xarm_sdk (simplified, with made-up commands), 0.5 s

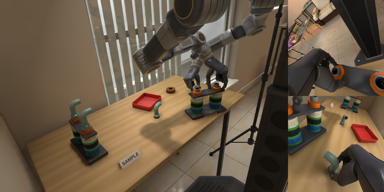R 366 -197 29, -36 6 -93, 17 99 0, 9, tips 15 30 124, 16 62 126, 7 45 63, -10 42 57, -21 41 52. L 201 -129 131, 0 0 -100, 96 28 0, 27, tips 26 -19 124, 14 -78 125, 7 -44 65, -10 -42 57, -22 -40 52. Base. Camera -208 634 534, 70 -54 -46, -65 -76 -9
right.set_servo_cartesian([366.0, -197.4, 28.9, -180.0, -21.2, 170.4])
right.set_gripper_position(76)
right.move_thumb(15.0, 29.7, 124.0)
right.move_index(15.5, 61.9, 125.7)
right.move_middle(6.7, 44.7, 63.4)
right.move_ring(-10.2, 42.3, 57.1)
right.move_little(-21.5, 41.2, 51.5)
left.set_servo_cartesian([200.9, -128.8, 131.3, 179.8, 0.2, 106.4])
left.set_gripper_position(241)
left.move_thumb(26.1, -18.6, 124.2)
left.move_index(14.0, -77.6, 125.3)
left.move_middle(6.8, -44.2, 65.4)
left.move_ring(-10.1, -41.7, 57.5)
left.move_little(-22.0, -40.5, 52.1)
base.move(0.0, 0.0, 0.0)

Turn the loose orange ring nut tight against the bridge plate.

right.set_servo_cartesian([365.7, -197.8, 28.7, -180.0, -21.2, 170.4])
right.set_gripper_position(0)
right.move_thumb(16.1, 37.8, 121.9)
right.move_index(17.1, 54.1, 123.1)
right.move_middle(6.6, 44.8, 63.3)
right.move_ring(-10.5, 41.8, 56.8)
right.move_little(-21.0, 41.2, 51.4)
left.set_servo_cartesian([199.3, -128.0, 131.6, 179.8, 0.2, 129.0])
left.set_gripper_position(258)
left.move_thumb(16.0, -16.3, 124.4)
left.move_index(14.9, -77.9, 125.3)
left.move_middle(5.8, -44.0, 73.7)
left.move_ring(-9.7, -41.4, 64.2)
left.move_little(-21.0, -38.9, 58.6)
base.move(-0.2, -0.2, 0.0)
